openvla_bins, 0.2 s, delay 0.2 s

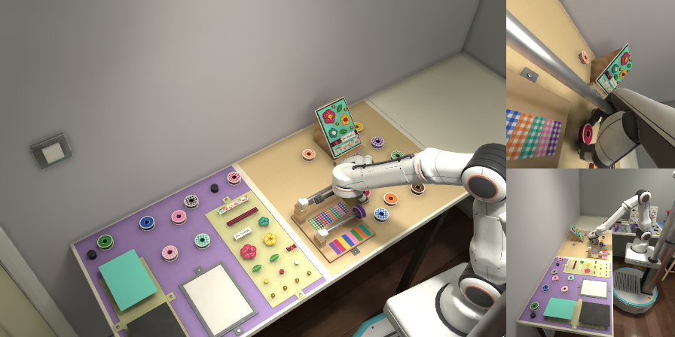R 362 73 1663, 50 52 69, -9 -76 64, 23, tips 21 34 177, 22 96 178, 9 61 101, -14 57 90, -30 56 81. Base. Camera 2147, 0 -64 -77

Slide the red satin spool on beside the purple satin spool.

130 124 121 119 111 137 16 128 128 128 128 128 128 128 128 126 128 129 126 128 129 126 128 128 128
